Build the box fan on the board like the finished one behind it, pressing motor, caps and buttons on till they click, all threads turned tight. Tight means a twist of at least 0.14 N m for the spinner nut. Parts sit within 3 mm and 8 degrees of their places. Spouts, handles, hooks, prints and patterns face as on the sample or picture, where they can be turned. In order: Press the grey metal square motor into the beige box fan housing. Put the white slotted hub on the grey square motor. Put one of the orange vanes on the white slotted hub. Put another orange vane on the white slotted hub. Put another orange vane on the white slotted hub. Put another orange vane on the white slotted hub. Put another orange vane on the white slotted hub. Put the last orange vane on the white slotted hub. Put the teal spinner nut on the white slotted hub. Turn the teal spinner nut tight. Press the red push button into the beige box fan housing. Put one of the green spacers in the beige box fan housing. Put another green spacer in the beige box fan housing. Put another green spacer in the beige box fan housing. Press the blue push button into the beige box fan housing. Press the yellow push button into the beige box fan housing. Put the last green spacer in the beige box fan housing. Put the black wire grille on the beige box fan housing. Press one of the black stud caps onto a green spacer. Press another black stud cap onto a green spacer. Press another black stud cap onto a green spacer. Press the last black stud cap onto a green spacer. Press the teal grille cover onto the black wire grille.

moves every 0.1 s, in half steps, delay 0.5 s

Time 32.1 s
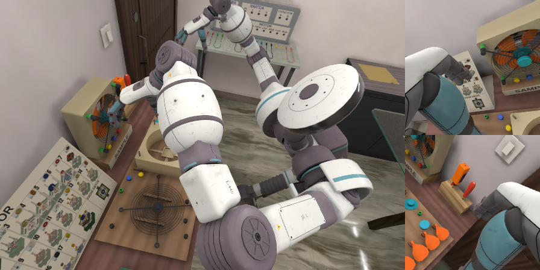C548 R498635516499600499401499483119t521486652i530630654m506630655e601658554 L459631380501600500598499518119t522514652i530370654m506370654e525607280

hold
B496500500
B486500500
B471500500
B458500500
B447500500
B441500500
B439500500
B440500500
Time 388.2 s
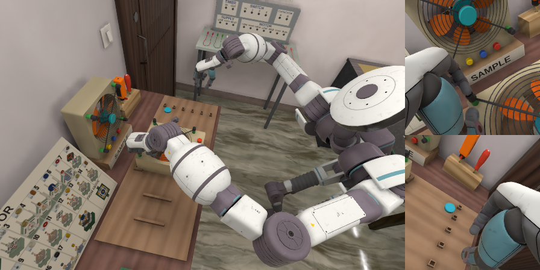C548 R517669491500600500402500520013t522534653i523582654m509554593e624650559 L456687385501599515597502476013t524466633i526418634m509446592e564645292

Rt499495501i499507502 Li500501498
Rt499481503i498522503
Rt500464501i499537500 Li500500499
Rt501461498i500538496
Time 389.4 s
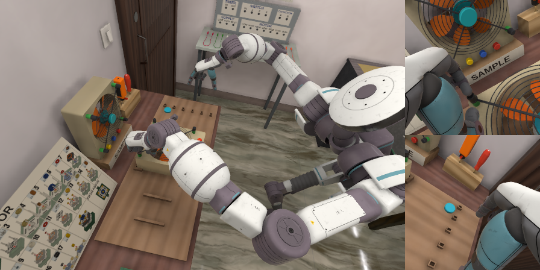C548 R516669491500600500402500520083t522488652i522629653m509554593e624650559 L456686385503599514597500476013t524466633i526418635m509446592e564643293

R467524495t500512501i500486501 L524466443
R458532495t500511500i500489500 L533470420496498500500t500502501i500498500e536482433
R449540495t500511500i500490500 L537476402494496499500t500505500i499495499e546480422
R443544494t500511500i500489497 L540478402493496501500t500508500i499492499e546480425
R443546494t500510499i501489492 L540480402t500510502i499490502e548488426
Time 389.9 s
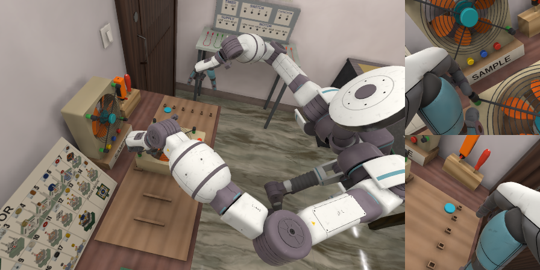C548 R515671491500600500402500520078t522490653i522624654m509554593e623650559 L456684383503599513597500476013t524466633i526418635m509446592e564642292

R443548494t500510493i501490487 L542482402494498499500t498511508i498489508e551490429
R442548496t502511485i501496492 L541482400494496499500t496511514i497489514e554492431
R443546494t502510483i501497492e461506485 L542482402493496501500t498510515i498494514e556494436
R443548494t501505489i501497493e462510483 L542484402493498501500t500506510e555496438
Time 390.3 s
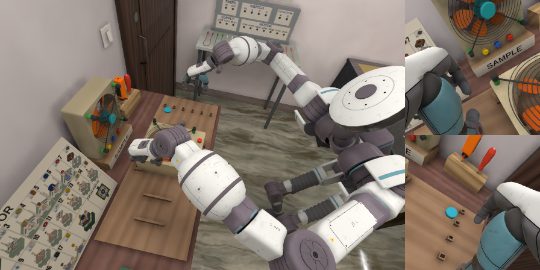C548 R505678489501600500402501520056t522505653i522608654m509554593e618649557 L464677366502600510598500478018t524469633i525415635m509446592e571638279

R443550494t500502495 L539488403494498499500t501502505i500498504e558494442
R442548496t500501498 L536486411494498499500
R446550496t501500498 L533488420
R451550496499500502500t500500499 L525492441496498498500t500501500
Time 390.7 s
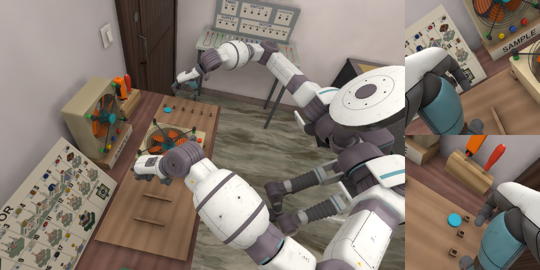C548 R493688489501600500402501520035t523519643i523596643m509554593e610647554 L473673345500600506598501480039t521482644i522400647m509446592e583636263

R453548495 L515494461
R465544498 L506498483
R479538498
R491528500
